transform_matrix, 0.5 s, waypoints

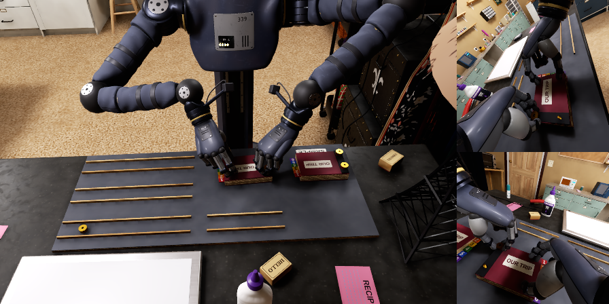R 485 -27 813, 1 42 -91, 100 5 3, 47, tips 15 16 124, 24 78 125, 6 78 125, -10 40 66, -21 39 59. L 505 75 813, 0 0 -100, -57 82 0, 9, tips 16 -36 123, 24 -61 125, 5 -58 124, -10 -40 63, -21 -40 56. Base. Camera 1180 -25 1491, -74 -1 -68, 2 100 -4
right matrix: -0.055 0.998 0.009 0.485 0.905 0.046 0.424 -0.027 0.422 0.032 -0.906 0.813; gripper: 0.047; thumb: 0.015 0.016 0.124; index: 0.024 0.078 0.125; middle: 0.006 0.078 0.125; ring: -0.010 0.040 0.066; little: -0.021 0.039 0.059
left matrix: -0.821 -0.571 -0.003 0.505 -0.571 0.821 0.004 0.075 0.000 0.005 -1.000 0.813; gripper: 0.009; thumb: 0.016 -0.036 0.123; index: 0.024 -0.061 0.125; middle: 0.005 -0.058 0.124; ring: -0.010 -0.040 0.063; little: -0.021 -0.040 0.056
base: 0.000 0.000 0.000

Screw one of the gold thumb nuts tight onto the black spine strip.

right matrix: -0.041 0.999 -0.016 0.484 0.907 0.044 0.419 -0.028 0.419 0.003 -0.908 0.802; gripper: 0.049; thumb: 0.015 0.017 0.124; middle: 0.005 0.082 0.127
left matrix: -0.995 -0.101 0.001 0.508 -0.101 0.995 0.006 0.074 -0.002 0.006 -1.000 0.813; gripper: 0.000; thumb: 0.015 -0.051 0.117; index: 0.022 -0.052 0.122; middle: 0.006 -0.052 0.121; ring: -0.010 -0.041 0.057; little: -0.021 -0.040 0.053
